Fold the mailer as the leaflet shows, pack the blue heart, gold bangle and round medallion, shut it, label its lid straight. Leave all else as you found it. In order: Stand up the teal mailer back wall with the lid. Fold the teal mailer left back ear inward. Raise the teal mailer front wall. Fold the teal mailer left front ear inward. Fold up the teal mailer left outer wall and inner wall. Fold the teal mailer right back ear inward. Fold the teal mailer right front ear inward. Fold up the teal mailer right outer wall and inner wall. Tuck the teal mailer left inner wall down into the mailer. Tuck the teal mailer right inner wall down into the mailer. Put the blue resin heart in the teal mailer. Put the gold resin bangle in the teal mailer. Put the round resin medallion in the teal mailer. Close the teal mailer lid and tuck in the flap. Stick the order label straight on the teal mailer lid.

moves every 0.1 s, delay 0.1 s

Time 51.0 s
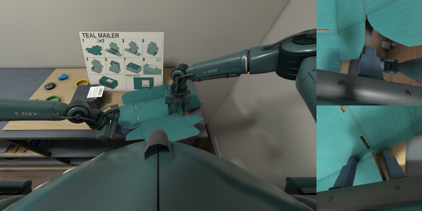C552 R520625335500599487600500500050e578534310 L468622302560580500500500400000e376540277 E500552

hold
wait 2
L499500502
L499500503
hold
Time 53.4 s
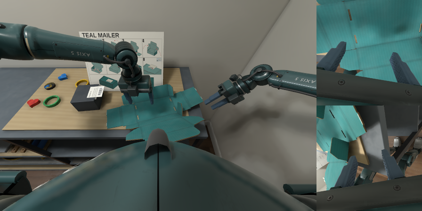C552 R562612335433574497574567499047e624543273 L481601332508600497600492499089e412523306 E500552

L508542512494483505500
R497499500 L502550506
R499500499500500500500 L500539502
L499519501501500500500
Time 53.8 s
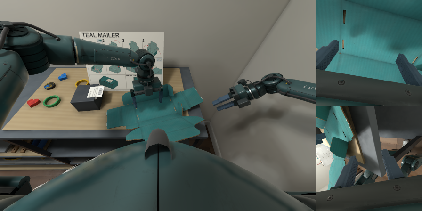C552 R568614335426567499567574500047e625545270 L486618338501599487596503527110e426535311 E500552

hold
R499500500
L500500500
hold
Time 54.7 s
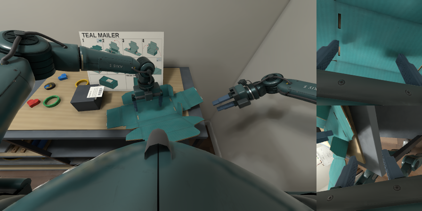C552 R567614335426567500567574500047e625545270 L486620338501599488596503527110e426535311 E500552

hold
L498514501500500498500
L496524502501500497500
L497519502
R500501500 L498511502
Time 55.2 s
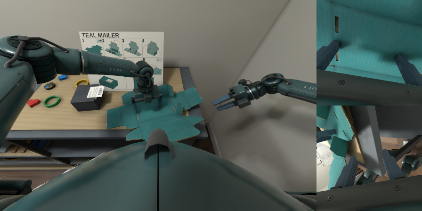C552 R567613335426567500567574500047e625545270 L485625338503599488596500527109e425538311 E500552

L500511500500502499500
L503511499500503499500
L508511496500507499500
L515510493499511499500
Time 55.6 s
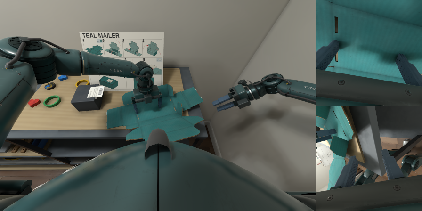C552 R567614335426567500567574500047e626545270 L485625339503599489596500527109e426538312 E500552

L521511488498514499500
L524511485498515499500
L523511483498514499500
L522511484498513499500
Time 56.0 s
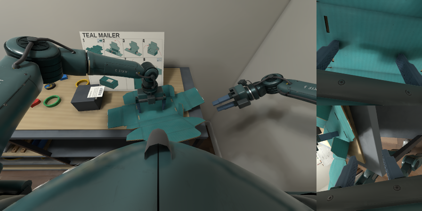C552 R568614335426567500567574500047e626545270 L491625337501599490599500514109e430539312 E500552

L518511485497510499500
L514511487497507499500
L508511490
L505511492
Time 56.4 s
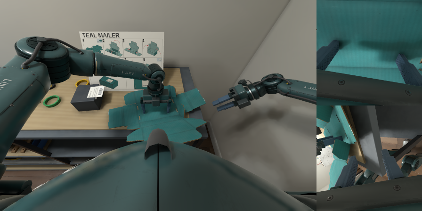C552 R568614335426567500567574500047e626545270 L495625335500600490600500503109e434539312 E500552

hold
hold
R491499517500494499497
R481498532500489499500
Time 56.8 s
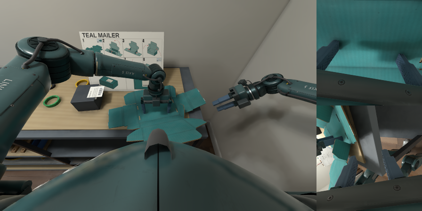C552 R567614336426567499567574501047e626545270 L496625335500600490600500503110e434539313 E500552

R476497540500487498500
R477499537500487498494e461503546
R477504528501490498500
R476511517501494499500
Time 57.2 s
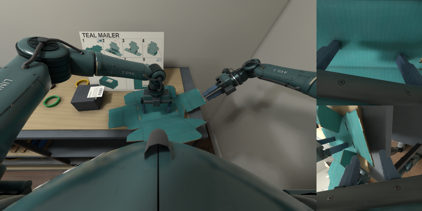C552 R556613352429569485568572515038e609548292 L496625335500600490600500503110e434539312 E500552

R477518505500497500500
R479519499500499500500
R488513498
hold
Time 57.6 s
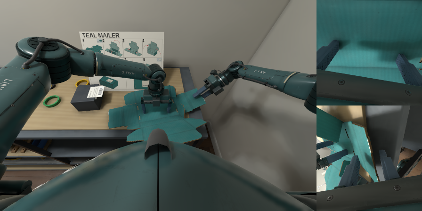C552 R548619353430569482567572517038e604551296 L496625335500600490600500503110e434539313 E500552

hold
R501501501
R500500501500500499484
R500498501501500496500
R500495501502500493476
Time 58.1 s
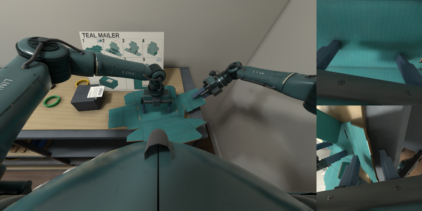C552 R548620353431570483568571517034e603552296 L496625335500600490600500503110e434539313 E500552

R498494500502500491500
R496495499502500489492
R496496499502500489495
R497498499502500491500 L503509493
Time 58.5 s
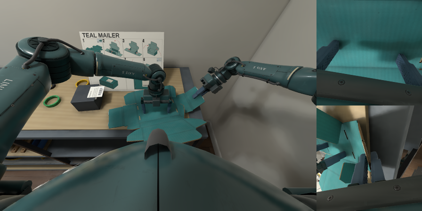C552 R546617353440579485576562519007e604546296 L496625335500600490600500503110e434539313 E500552

R500500500501501494500 L503503494
L502495495
L501489497
R501501500 L499486501
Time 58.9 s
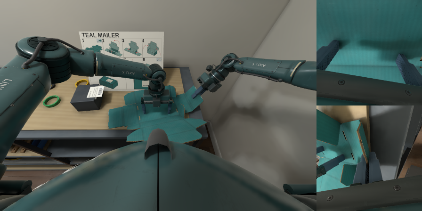C552 R545616352447583487581555519003e604543296 L496624333500599488600500501110e434539312 E500552

R503501496500501499500 L500492501
R507501491500503499500 L501498500500500501500
R512501482500507499500
R515501475500509500500 L500501499500500501500
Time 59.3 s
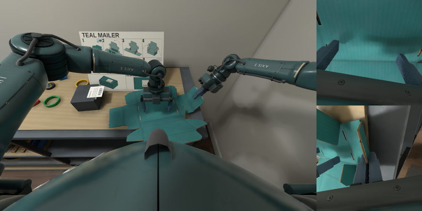C552 R546616351447584488582555518003e607542294 L496621333500599488600500501110e433537312 E500552

R518501471500510500500 L500501499500500501500
R518501471499510499500e526491469 L501501499500500501500
R514501475499509499500e519493475 L501501500500500501500
R509501482499506500500e513494482 L500502500500500501500
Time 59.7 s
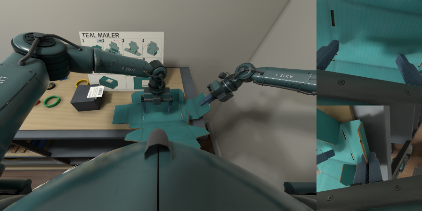C552 R553616339445584497583555506003e618539282 L496621333499599488600501501110e434537312 E500552

R505501490e506498491 L500507500e504501499
R502501497499500499500 L500513500
L500515501
L500515500
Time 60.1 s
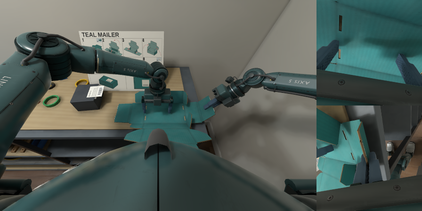C552 R556616334445583500583555500003e622538277 L496623333498599488600502501110e435537312 E500552

L499512500
hold
hold
R499503500500501496505
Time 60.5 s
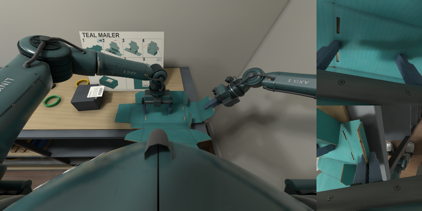C552 R556615335445584500584555501003e622538278 L497624333499599489600501500109e435538313 E500552

R499503501500501492500
hold
R499500502499500498497
R496492501
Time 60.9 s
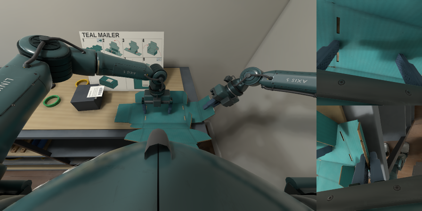C552 R556616335451587501587549500006e621536279 L497624334499599489600501501109e435538313 E500552

R492482501500500498500
R483473501500500492505
R474471501499500485500
R465475501499500482500
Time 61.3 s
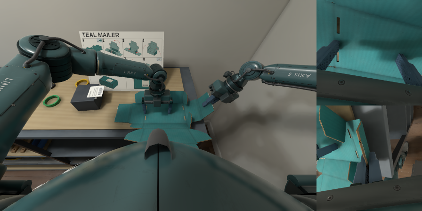C552 R552609335455589500589545500005e620532280 L496624333499599489600501500109e435538313 E500552

R461482501500500483500
R460492501500500484497
R463499501500500486504e456480532
R476503501499500492500e470489520
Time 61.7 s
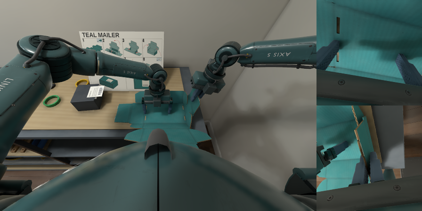C552 R536600335479598501598521500006e605521294 L497624334499599489600501501109e435538313 E500552

R492500501499500499517 L500508500
R502487501499500503500 L500491501499500502500
R507473501500500505510 L497471502500503501460
R513464500500500505500 L483459501505514494460
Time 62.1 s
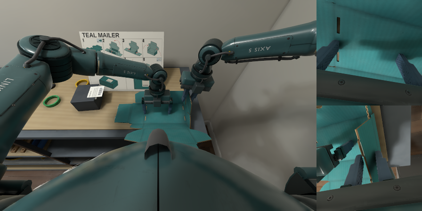C552 R531598335485599500599515500027e599517298 L496623333499599488600501500110e435538312 E500552

R515468499499500503520 L467462498509526486460
R489496499493499493500 L455470496511534480460
R462529499488499483500 L451476494513538478460
R460554499489499484500e433514542 L452480486514539479460
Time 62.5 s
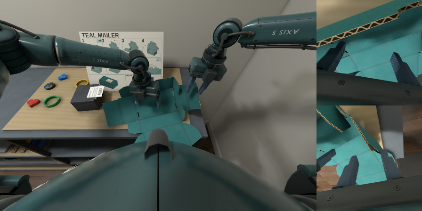C552 R533588335484599496599516499047e600515296 L484608333514599497593486467082e411529307 E500552

R476565499495500492500 L458484475516540482460
R491568499499500498500 L467491463518539485460
R495573497 L472502456519538486460
R499503504499500500500 L505502512496494502460
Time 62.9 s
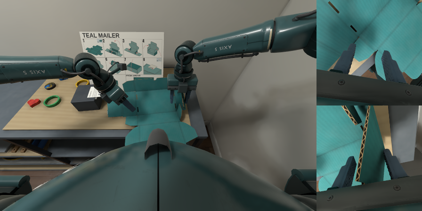C552 R523609338505599490600494498056e577525311 L466600320545589504547481414042e376536279 E500552

R501469509501500501504 L515500533488478508463
R508458509 L514496519
hold
hold
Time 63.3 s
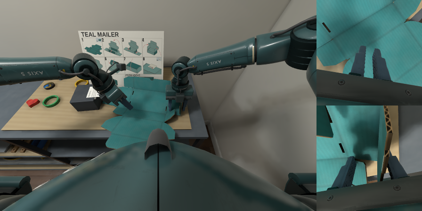C552 R522612335503599488600497499054e578523308 L468600323540592503558477421010e382533285 E500552

hold
R501501502
hold
hold
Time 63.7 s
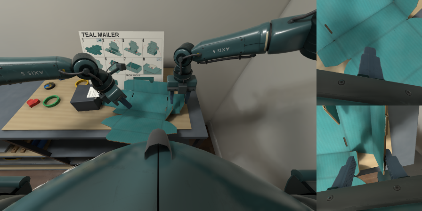C552 R523606337503599490600497499054e580520307 L469600324540592503558477422000e383533286 E500552

hold
hold
hold
hold
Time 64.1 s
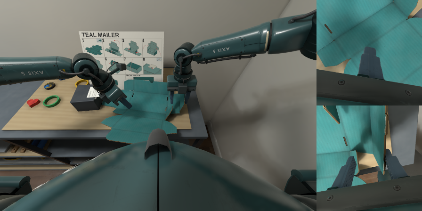C552 R523606337503599490600497499054e580520308 L469600324540592503558477422000e383533286 E500552

R505501502505507504482
R510502504510514508464
R511505503508511509500
R509507501504504508461
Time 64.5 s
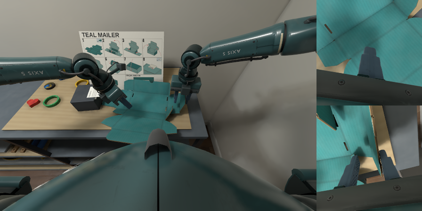C552 R525607338495600499599505487034e585520305 L469600324540592503558477422000e383533286 E500552

R508508500501500505500
R508507500500499503500
hold
R502502500
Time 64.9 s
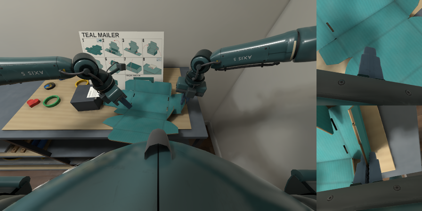C552 R529610338488599500598512486003e593522303 L469600324540592503558477422000e383533286 E500552

hold
L502500501499498501540
R504500499 L513500504496489505540e517490517
R508500496500499500500 L524499507493480510540
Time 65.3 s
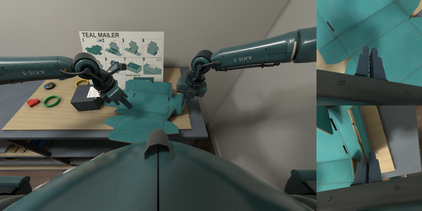C552 R529610338488599500598512486002e593522303 L469601324539592503561477424008e384533287 E500552

R514501493500497500500 L530499508491475513540
R519501490500496500500 L531499508490474513540
R522500489500496500500 L530499508491473513540
R524500488500496500500 L530499508491473513540
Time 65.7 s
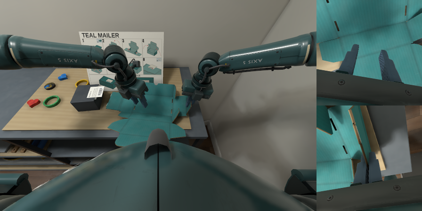C552 R535610335488599500599512491002e598522299 L482601328520598501587483454044e400528300 E500552

R525500487500495500500 L530499508490474513540
R525500487500495500500 L529502508491475512540
R522500489500496500500e520507483 L524514506493479510540
R518500491500496500500e517508485 L517528504494484508534
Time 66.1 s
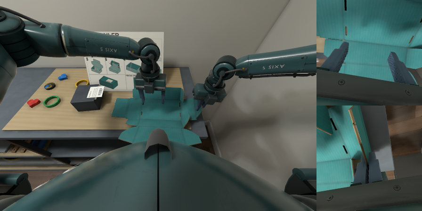C552 R546610329488599499599512497002e607523292 L494601332502600492600497491080e423526310 E500552

R512500494e512505489 L509539503497492504500
R508500496 L503542501
R504500498500499500500 L499527500
L499509500500500500500
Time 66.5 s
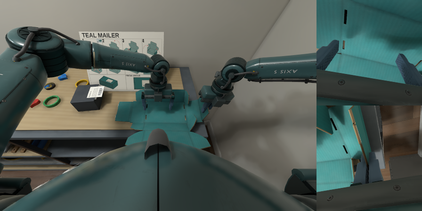C552 R551610327487599499599513500002e613525287 L497617332497599487600503501110e434534312 E500552

hold
hold
L500513503
R500500500500500499510 L501525506500501500500
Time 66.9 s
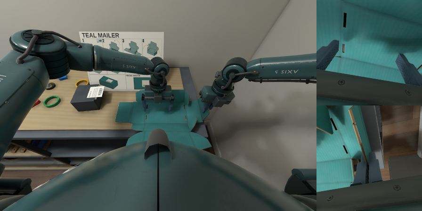C552 R551610327487599499599513501002e613525287 L497618333498599488600503501110e434535312 E500552

R500501500500500500506 L501528505
L500521502
L499516501501500500500
hold
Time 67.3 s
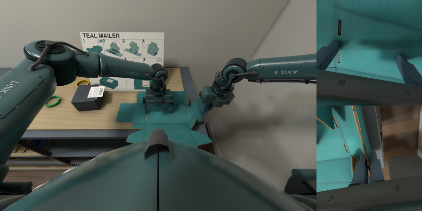C552 R551610327488599499599512501006e614525288 L498625335499599488600501500109e436541313 E500552

hold
hold
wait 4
R501501504
R502501504
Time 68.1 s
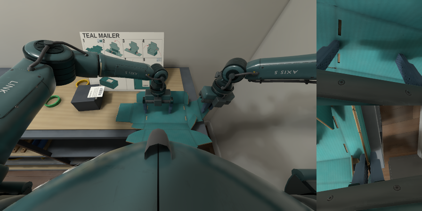C552 R551610327488599499599512501006e614525288 L497625335499599488600501500109e436541313 E500552

hold
hold
R500500503499500500503
R500496503499501502503
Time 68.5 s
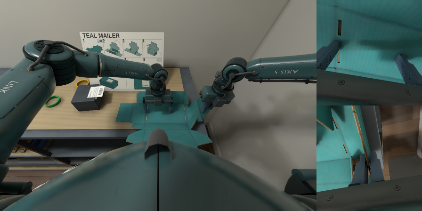C552 R552610328488599499599512501006e614525288 L497625335499599488600501500109e436541313 E500552

R498490502500502503500
R491486502500502503500
R483484502499500503500
R474486502499500501500
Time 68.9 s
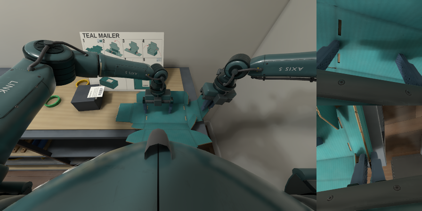C552 R549605328484599499599516499009e613524288 L497625335499599488600501500109e436541313 E500552

R469489502500500499503
R465495502500500498495
R466501502499500498495e473493522
R477505502e482496514
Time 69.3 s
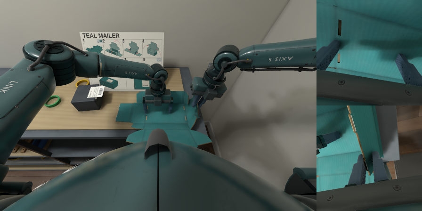C552 R538600328486599500599514499014e607521294 L497625335499599489600501500109e436541313 E500552

R491507502499500502518
R502495504499500504500
R507476507500500505500
R514465511500500505500
